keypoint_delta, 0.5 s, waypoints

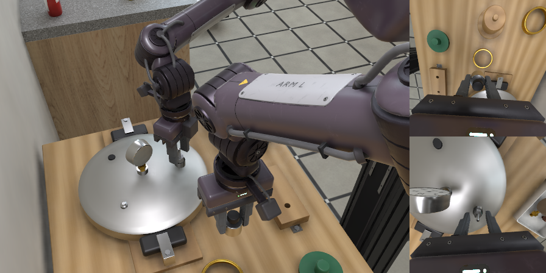R -61 683 644, 1 100 0, 52 0 86, 36. L 47 597 398, 0 100 0, -93 0 -37, 33. Base. Camera 779, 0 70 71, 100 0 0

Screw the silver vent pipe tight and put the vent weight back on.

R492445545511500495483500507 L478498551529500512468500488 B500500500
